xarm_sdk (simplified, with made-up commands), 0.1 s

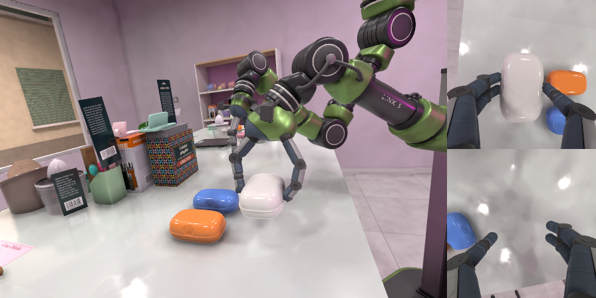R 614 -303 114, 6 -7 -100, -83 -55 -1, 80, tips 0 -49 145, 12 48 147, -12 48 147. L 729 -20 102, 37 23 -90, 68 -73 9, 65, tips 0 42 145, 12 -39 147, -12 -40 147. Camera 923 284 264, -37 -90 -23, -90 41 -12
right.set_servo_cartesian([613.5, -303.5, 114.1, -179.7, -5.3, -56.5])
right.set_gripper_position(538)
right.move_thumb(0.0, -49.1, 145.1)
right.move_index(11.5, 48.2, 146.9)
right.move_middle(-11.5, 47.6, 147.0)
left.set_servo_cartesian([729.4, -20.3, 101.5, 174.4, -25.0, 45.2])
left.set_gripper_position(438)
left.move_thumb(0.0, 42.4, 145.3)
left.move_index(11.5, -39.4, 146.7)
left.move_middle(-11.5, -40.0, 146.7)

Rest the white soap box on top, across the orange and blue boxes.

right.set_servo_cartesian([611.9, -304.6, 114.1, -180.0, -5.3, -56.5])
right.set_gripper_position(542)
right.move_thumb(0.0, -49.7, 145.1)
right.move_index(11.5, 48.5, 146.9)
right.move_middle(-11.5, 48.0, 147.0)
left.set_servo_cartesian([762.0, -83.4, 99.9, 173.9, -25.0, 45.2])
left.set_gripper_position(338)
left.move_thumb(0.0, 31.1, 144.4)
left.move_index(11.5, -29.6, 145.7)
left.move_middle(-11.5, -30.2, 145.7)
